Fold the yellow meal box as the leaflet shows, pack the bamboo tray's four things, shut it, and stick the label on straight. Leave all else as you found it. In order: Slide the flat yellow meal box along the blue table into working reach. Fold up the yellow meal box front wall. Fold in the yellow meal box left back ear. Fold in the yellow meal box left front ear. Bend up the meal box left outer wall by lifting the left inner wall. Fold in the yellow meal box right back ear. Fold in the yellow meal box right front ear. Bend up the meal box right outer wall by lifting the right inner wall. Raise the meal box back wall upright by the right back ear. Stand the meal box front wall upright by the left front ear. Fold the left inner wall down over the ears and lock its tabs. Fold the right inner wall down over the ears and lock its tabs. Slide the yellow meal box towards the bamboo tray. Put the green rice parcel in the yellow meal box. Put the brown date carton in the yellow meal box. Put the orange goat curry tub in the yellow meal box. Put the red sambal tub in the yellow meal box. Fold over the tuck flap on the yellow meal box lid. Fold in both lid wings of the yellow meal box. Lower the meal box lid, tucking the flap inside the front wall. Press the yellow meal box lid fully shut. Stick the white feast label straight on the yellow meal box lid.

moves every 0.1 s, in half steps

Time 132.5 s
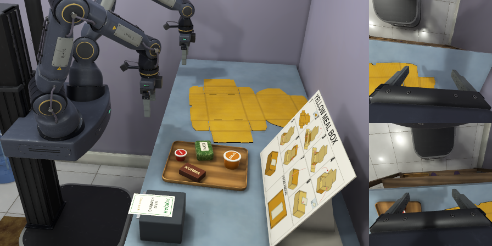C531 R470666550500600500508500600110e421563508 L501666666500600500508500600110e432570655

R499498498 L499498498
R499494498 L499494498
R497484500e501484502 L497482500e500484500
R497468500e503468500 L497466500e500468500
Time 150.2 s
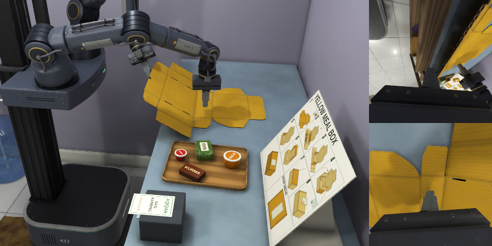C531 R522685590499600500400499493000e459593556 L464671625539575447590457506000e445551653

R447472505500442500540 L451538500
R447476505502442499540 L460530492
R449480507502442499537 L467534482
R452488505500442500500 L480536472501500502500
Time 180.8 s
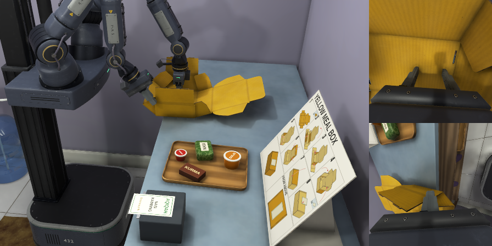C531 R471676573557582501418557506000e436549575 L495693625500600500508500600060e456567633

R475508454479514508500
R481488479478512518500
R484476499477512523500
R485474503479512525500
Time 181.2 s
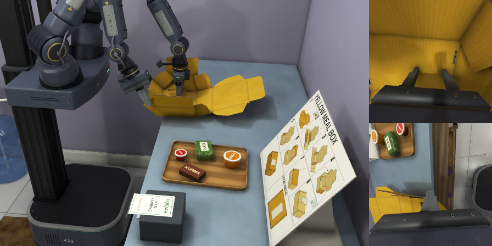C531 R467673568545588482412547505000e428546589 L495693625500600500508500600060e456567633

R485472503479512525500
R485470503479512522540
R499462508489496513540
R517450510506470501540
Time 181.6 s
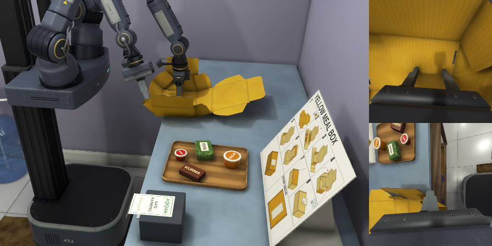C531 R467665570534590474406535500000e413547608 L495693625500600500508500600060e456567633

R540452511515452497540 L499500498
R559462514514446495540
R576470520510442497540
R578480523506440501540
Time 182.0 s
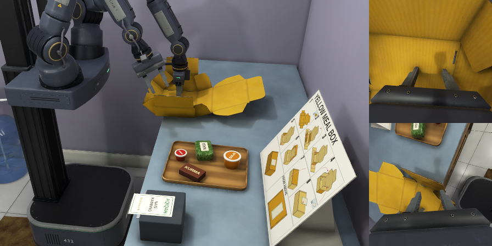C531 R481658573541591498414538466055e416536579 L495693625500600500508500600060e456567633

R583486524502438503532
R583492524499438508500e557528415
R578498520495440513500e563538443
R577504519494442519500
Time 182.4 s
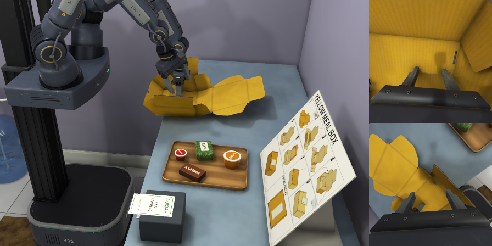C531 R497657577533594512433532433080e428542560 L495693625500600500508500600060e456567633

R571506511492446523500
R567506501491448526500
R561508493490452527500
R555514488489456530500
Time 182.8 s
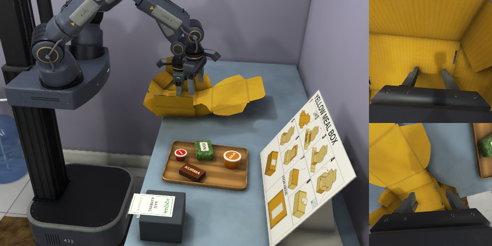C531 R512659577508599514460516410080e444556557 L495693625500600500508500600060e456567633

R546520485490462531500
R534528483492466530500
R520534486494468529500
R507538490492470530500
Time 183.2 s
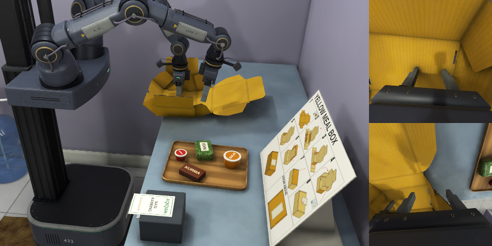C531 R520666573478597505487502401080e458578560 L495693625500600500508500600060e456567633

R500530493495480523500
hold
R497498500
hold
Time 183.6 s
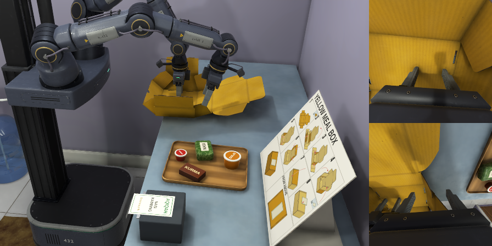C531 R520669573471596502493500400080e463589563 L495693625500600500508500600060e456567633

hold
R497510502500500500500
R496528505500500503500
R496540505501500504500
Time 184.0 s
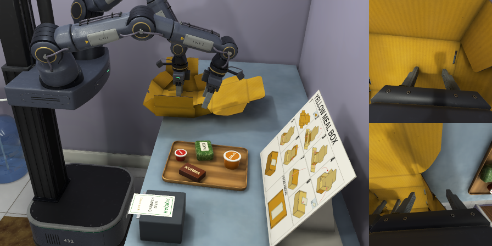C531 R520673574469595502493500400080e463592564 L495693625500600500508500600060e456567633

R496542505501502504500
R496542505
R495540506500500503460
R494528512500500503460
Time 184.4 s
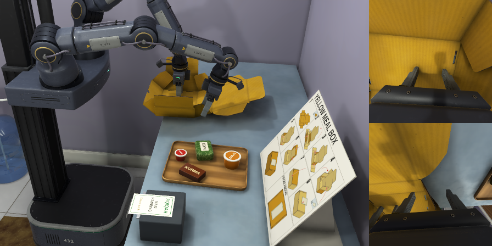C531 R520681574467594503492500400080e465601565 L495693625500600500508500600060e456567633

R492514520500500500460
R493504525500500500460
R493502525500500500471
R493504517
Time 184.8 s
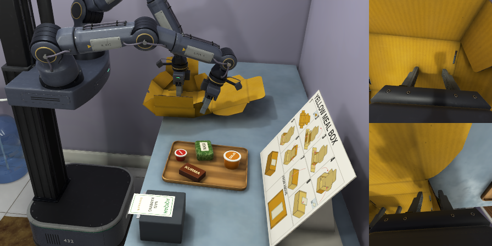C531 R519684580466594503492500400040e465602567 L495693625500600500508500600060e456567633

R496500508
hold
R497498500500500500470
hold
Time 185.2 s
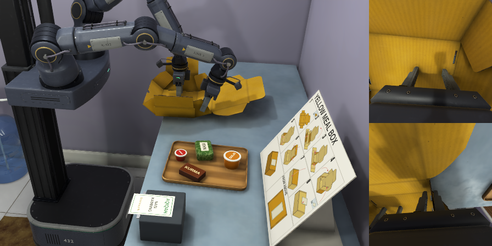C531 R519684580466594503492500400009e465602568 L495693625500600500508500600060e456567633

hold
hold
hold
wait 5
L500488500
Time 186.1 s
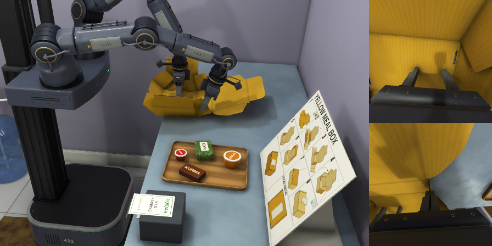C531 R519684580466594503492500400002e465602568 L495693625500600500508500600060e456567633

L498472501500500500496
R494498499 L489444505
L478422511
L473416517
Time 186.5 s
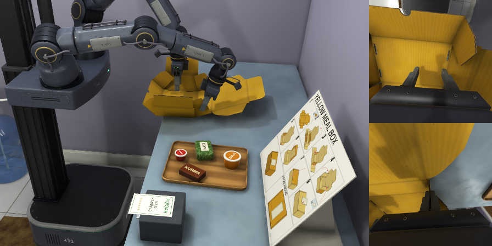C531 R518684580466594503492500400002e465601567 L493680626500600500508500600056e450558635

L468420520500500497500
L461444528500500486500
L453470534499500474500
L449484539497500468500
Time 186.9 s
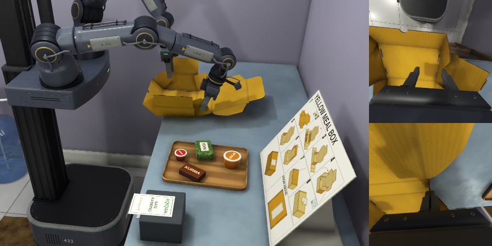C531 R518684580466594503492500400002e465602567 L484670633514599499508500600056e438545641

L446490541498500467500
L446492541498500467500
L447494540498500467500
L463508534499500474500
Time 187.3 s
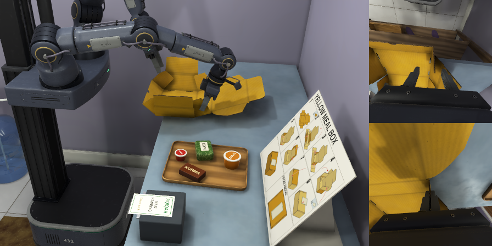C531 R518684580466594503492500400002e465602567 L473669642538592497508500600056e429539644

L480522524500500483500
R500500500 L498534511500500490500
L508540501499500496466
L507530495
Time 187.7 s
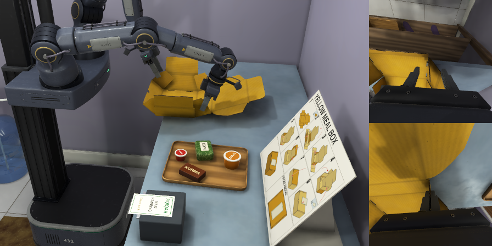C531 R519684580466594503492500400002e465602568 L473676644544590496508500600055e438545642

L503512490
L499504488
L500506490
L505516494
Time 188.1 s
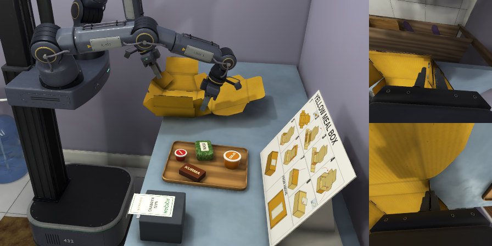C531 R519684580466594503492500400002e465602568 L473678642544590496508500600022e440547639

L510522497
L507516500
hold
hold
L497498500500500500478
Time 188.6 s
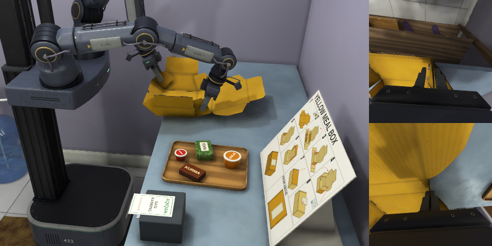C531 R519684580466594503492500400002e465602568 L475681642544590496508500600022e443550638

hold
hold
hold
hold
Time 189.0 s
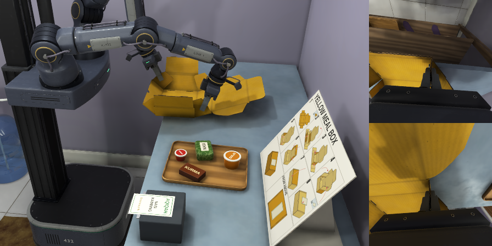C531 R519684580466594503492500400002e465602568 L475681641544590496508500600002e443550638

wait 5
L498500501
hold
hold
R494496502498500487500 L502500503501500509500
R488494504497500475500e481404494 L506498505501500519500
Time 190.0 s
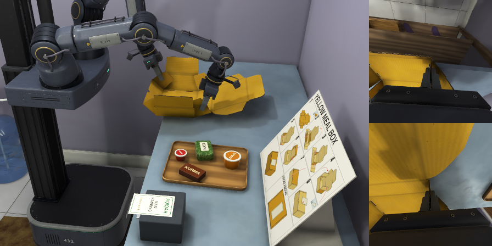C531 R518684580473596502492500400002e465598567 L475681642539592497508500600002e443550639

R485492503498500470500e473398497 L509500506501500526500
R486492500498500470500 L511500502504500529500
R486492500497500468500 L513502501504500529500
R486494500497500468500 L513502501502500530500
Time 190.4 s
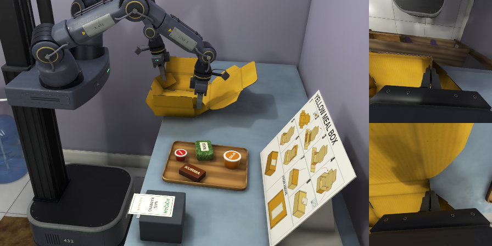C531 R515683581493600500491500400002e458577566 L478681642520598498508500600002e444548646

R486494500497498468500 L513504501502500530500
R486494500497498468500 L510504500504500529500
R486496500497498468500 L510506500504500529500
R486496500497498468500 L510506500502500530500
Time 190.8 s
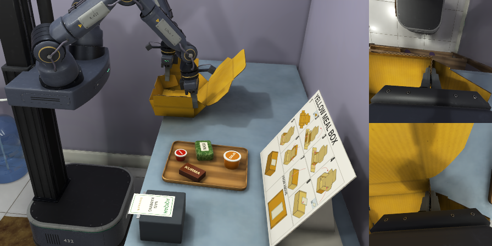C531 R512682581521598498492500400002e451565569 L481682642493600500508500600002e450552649

R484498502497500468500 L512506499502500530500
R486500500497500468500 L510508500502500530500
R484500502497498468500 L510508500502500530500
R485502503495498469500 L507508500502500528500
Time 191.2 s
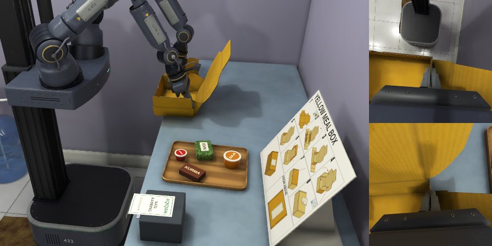C531 R509682581544590497492500400002e446560582 L484683641469595502508500600002e458561650

R487504502497500468500 L504506499503500518500
R486504500497500468500
R486506500497500468500e479548598
R487506502496500471500 L497500500499500498500
